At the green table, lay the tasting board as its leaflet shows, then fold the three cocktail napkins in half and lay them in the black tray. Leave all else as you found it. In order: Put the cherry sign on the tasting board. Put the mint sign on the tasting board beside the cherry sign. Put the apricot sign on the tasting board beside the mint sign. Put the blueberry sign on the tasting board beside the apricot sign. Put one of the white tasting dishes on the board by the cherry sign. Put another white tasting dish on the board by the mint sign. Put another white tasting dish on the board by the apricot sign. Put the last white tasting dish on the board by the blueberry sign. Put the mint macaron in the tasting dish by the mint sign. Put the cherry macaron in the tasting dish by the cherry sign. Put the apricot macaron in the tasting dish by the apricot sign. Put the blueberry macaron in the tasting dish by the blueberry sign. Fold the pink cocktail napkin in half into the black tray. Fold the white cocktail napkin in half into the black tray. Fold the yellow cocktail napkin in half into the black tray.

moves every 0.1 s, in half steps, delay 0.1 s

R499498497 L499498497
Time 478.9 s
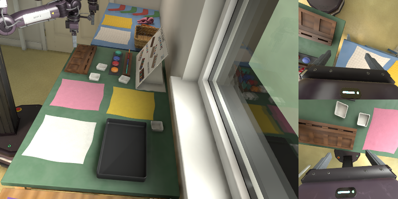C537 R415662575500600500526500403110e351619511 L419668681500600500474500597110e342616633

B502497500
B506489500
B512478500
R502502492 B519468500
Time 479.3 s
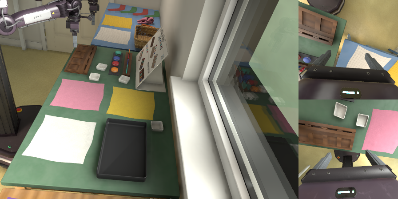C537 R416661573500600499526499403110e353619510 L421669679500600499474501597110e344616631

B524459500
B528453499
B530448499
L495498502 B531446500
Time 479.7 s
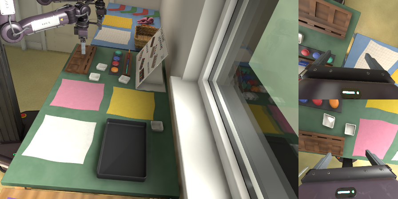C537 R433662557500600500526500403110e366619496 L438668663500600500474500597110e358616617

B531446500
B530448500
B528452500
B524459500
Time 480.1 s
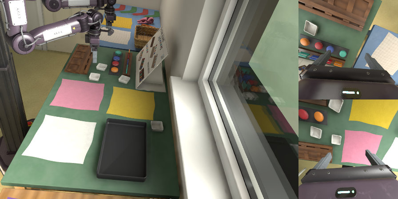C537 R452662538500600500526500403110e386619476 L456668644500600500474500597110e377616598

B519467499
B514476499
B508487500
hold
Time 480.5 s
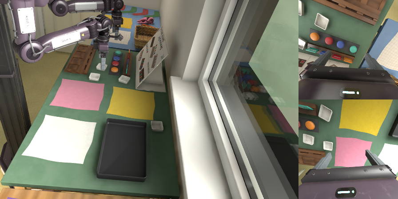C537 R463662526500600500526500403110e399619463 L468668632500600500474500597110e391616585

hold
hold
hold
hold
